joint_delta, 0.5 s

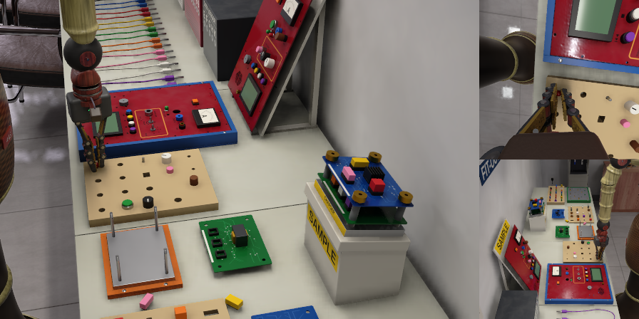R joints -14 21 59 101 -13 -1 -88, 369 85 860, 0 0 -100, 91 42 0, 8. Torso joints 414. Base. Camera 736 -1279 1744, -2 84 -54, 100 3 1

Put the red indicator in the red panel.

R481546315637515502505492 B500500500
